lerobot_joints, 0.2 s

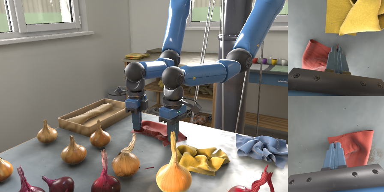R joints -8 19 79 0 -98 -95, 551 -153 25, 0 0 -100, -97 -22 0, 2. L joints -22 28 66 0 -94 -77, 563 20 26, 0 0 -100, 99 -16 0, 2. Torso joints 656. Base. Camera 1262 435 452, -75 -58 -31, -60 80 -3
{"right_j1.pos": -7.5, "right_j2.pos": 19.3, "right_j3.pos": 78.9, "right_j4.pos": 0.0, "right_j5.pos": -98.2, "right_j6.pos": -95.5, "right_grip.pos": 2, "left_j1.pos": -22.1, "left_j2.pos": 27.8, "left_j3.pos": 65.9, "left_j4.pos": 0.1, "left_j5.pos": -93.7, "left_j6.pos": -76.9, "left_grip.pos": 2, "t1.pos": 655.5, "forward.pos": 0.0, "left.pos": 0.0, "turn_left.pos": 0.0}

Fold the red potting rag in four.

{"right_j1.pos": -7.6, "right_j2.pos": 19.6, "right_j3.pos": 77.4, "right_j4.pos": 0.1, "right_j5.pos": -97.0, "right_j6.pos": -96.1, "right_grip.pos": 3, "left_j1.pos": -22.1, "left_j2.pos": 28.2, "left_j3.pos": 64.1, "left_j4.pos": -0.2, "left_j5.pos": -91.9, "left_j6.pos": -77.8, "left_grip.pos": 3, "t1.pos": 655.5, "forward.pos": 0.0, "left.pos": 0.2, "turn_left.pos": 0.0}
